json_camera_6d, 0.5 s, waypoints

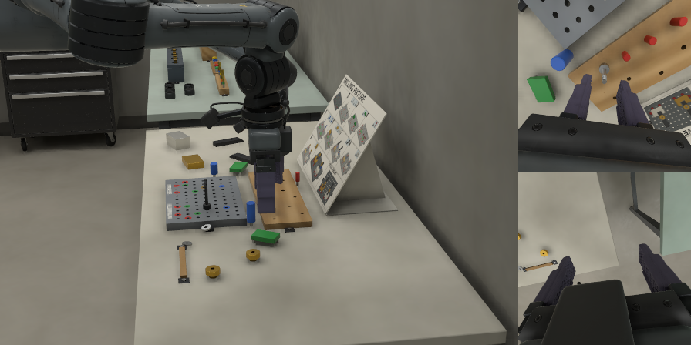R 9 36 1275, 2 93 35, 4 35 -93, 94. L 31 22 1894, 2 93 36, 62 -29 73, 38. Base. Camera 793, -2 -93 -35
{"right": {"position": [0.009, 0.036, 1.275], "rotation": [0.999, -0.034, 0.034, 0.044, 0.354, -0.934], "gripper": 0.094}, "left": {"position": [0.031, 0.022, 1.894], "rotation": [-0.785, -0.207, 0.584, 0.619, -0.291, 0.729], "gripper": 0.038}, "base": [0.000, 0.000, 0.000]}

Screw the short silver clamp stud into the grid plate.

{"right": {"position": [0.009, 0.036, 1.275], "rotation": [0.999, -0.034, 0.034, 0.044, 0.354, -0.934], "gripper": 0.094}, "left": {"position": [0.032, 0.087, 1.918], "rotation": [-0.787, -0.206, 0.581, 0.616, -0.291, 0.731], "gripper": 0.038}, "base": [0.000, 0.000, 0.000]}
